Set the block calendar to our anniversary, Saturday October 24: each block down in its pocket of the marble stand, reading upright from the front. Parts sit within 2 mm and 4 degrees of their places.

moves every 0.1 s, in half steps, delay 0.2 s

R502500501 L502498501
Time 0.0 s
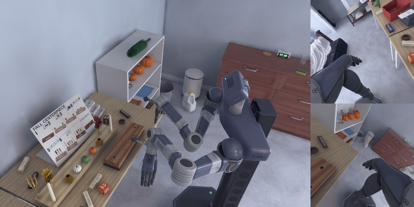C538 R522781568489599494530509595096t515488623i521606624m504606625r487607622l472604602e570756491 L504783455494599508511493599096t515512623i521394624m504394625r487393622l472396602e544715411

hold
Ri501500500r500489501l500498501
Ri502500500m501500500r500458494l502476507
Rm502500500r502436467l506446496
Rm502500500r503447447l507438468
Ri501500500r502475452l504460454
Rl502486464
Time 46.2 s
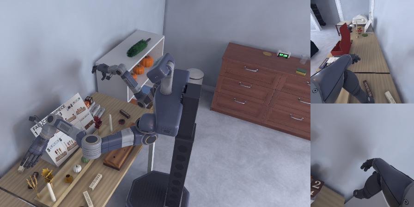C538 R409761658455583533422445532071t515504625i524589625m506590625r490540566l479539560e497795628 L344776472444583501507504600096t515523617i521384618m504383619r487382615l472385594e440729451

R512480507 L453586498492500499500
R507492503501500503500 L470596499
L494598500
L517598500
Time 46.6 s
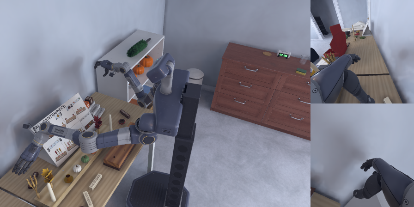C538 R412755661448579533428439533071t515504625i524589625m506590625r490540566l479539560e499796629 L332794472446584493509514599096t515523617i521384617m504383619r487382615l472385594e432739468

L530586501
L537568500
L534548501
L528534501
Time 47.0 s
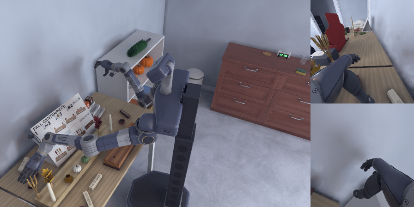C538 R412755662448579533428439532071t515504625i524589625m506590625r490540566l479539560e499796629 L334813472446584493509514599096t515523617i521384617m504383619r487382615l472385594e432750472

L517518500
L509506499
L504500500
hold
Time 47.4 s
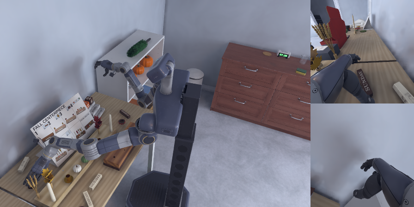C538 R412755662448579533428439532071t515504625i524589625m506590625r490540566l479539560e499796629 L339820472446584493508514599096t515523617i521384617m504383619r487382615l472385594e434753469

hold
hold
hold
L502498496
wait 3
L500510500
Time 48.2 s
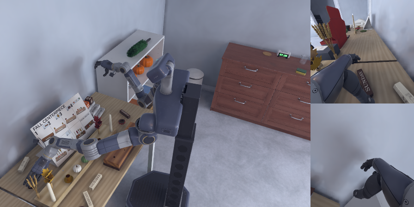C538 R412755662448579533428439532071t515504625i524589625m506590625r490540566l479539560e499796629 L339820472446584493508514599096t515523617i521384617m504383619r487382615l472385594e434753469

L497520501
L495528502497500501500
L495528502
L499526502
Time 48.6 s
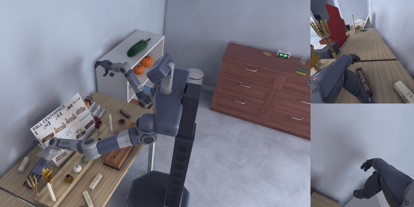C538 R412755662448579533428439532071t515504625i524589625m506590625r490540566l479539560e499796629 L338823472446584493508514599096t515523617i521384617m504383619r487382615l472385594e434755471

R503498499 L502520501
L503514499
L503508499
hold
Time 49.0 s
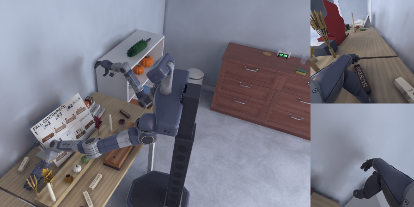C538 R412755662448579533428439532071t515504625i524589625m506590625r490540566l479539560e499796629 L337829473446584492508515599096t515523617i521384617m504383619r487382615l472385594e434759476

hold
Lt500497501i500503502m500504502r500503503l500504503
Lt500488507i500511507m500512507r500511507l500511508
Lr500512506
Li500512506m500511505r500513504l500510507
